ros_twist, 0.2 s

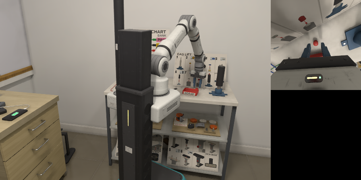R 653 -40 39, 0 1 -100, -2 -100 -1, 36. Base. Camera -992 -607 606, 76 55 -34, 58 -81 0

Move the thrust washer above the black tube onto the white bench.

twist: {linear: {x: 0.001, y: -0.030, z: 0.211}, angular: {x: 0.00, y: 0.00, z: 0.00}}
gripper: {position: 0.036}
cmd_vel: {linear: {x: 0.000, y: 0.000}, angular: {z: 0.00}}
